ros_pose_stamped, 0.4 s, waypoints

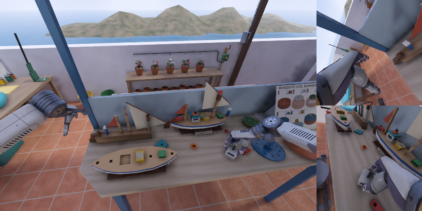R 471 -453 40, -25 24 -94, 71 71 0, 28, tips 15 14 124, 15 72 125, 6 44 67, -9 40 60, -20 37 57. L 618 350 196, -1 32 -95, -100 -2 1, 96, tips 15 12 123, 21 -106 124, 4 -106 125, -13 -107 122, -28 -104 102. Base. Camera 136 -12 642, 78 -11 -61, -13 -99 0
right_pose: {position: {x: 0.4713, y: -0.4533, z: 0.0398}, orientation: {x: -0.377, y: -0.909, z: -0.066, w: 0.162}}
right_gripper: {position: 0.0284}
right_thumb: {thumb_x: 0.0151, thumb_y: 0.0144, thumb_z: 0.1242}
right_index: {index_x: 0.0151, index_y: 0.0717, index_z: 0.1254}
right_middle: {middle_x: 0.0064, middle_y: 0.0439, middle_z: 0.0668}
right_ring: {ring_x: -0.0094, ring_y: 0.0400, ring_z: 0.0601}
right_little: {little_x: -0.0199, little_y: 0.0373, little_z: 0.0574}
left_pose: {position: {x: 0.6182, y: 0.3504, z: 0.1961}, orientation: {x: -0.703, y: 0.692, z: 0.119, w: 0.111}}
left_gripper: {position: 0.0960}
left_thumb: {thumb_x: 0.0150, thumb_y: 0.0120, thumb_z: 0.1231}
left_index: {index_x: 0.0211, index_y: -0.1057, index_z: 0.1242}
left_middle: {middle_x: 0.0040, middle_y: -0.1062, middle_z: 0.1253}
left_ring: {ring_x: -0.0126, ring_y: -0.1069, ring_z: 0.1215}
left_little: {little_x: -0.0282, little_y: -0.1044, little_z: 0.1022}
base: {forward: 0.0000, left: 0.0000, turn_left: 0.000}

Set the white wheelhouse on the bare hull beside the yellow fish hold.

right_pose: {position: {x: 0.4717, y: -0.4231, z: 0.0765}, orientation: {x: -0.397, y: -0.901, z: -0.069, w: 0.160}}
right_gripper: {position: 0.0135}
right_thumb: {thumb_x: 0.0162, thumb_y: 0.0325, thumb_z: 0.1213}
right_index: {index_x: 0.0173, index_y: 0.0537, index_z: 0.1212}
right_middle: {middle_x: 0.0065, middle_y: 0.0439, middle_z: 0.0672}
right_ring: {ring_x: -0.0096, ring_y: 0.0402, ring_z: 0.0595}
right_little: {little_x: -0.0193, little_y: 0.0373, little_z: 0.0579}
left_pose: {position: {x: 0.6182, y: 0.3505, z: 0.1961}, orientation: {x: -0.703, y: 0.692, z: 0.119, w: 0.111}}
base: {forward: 0.0000, left: -0.0001, turn_left: 0.000}
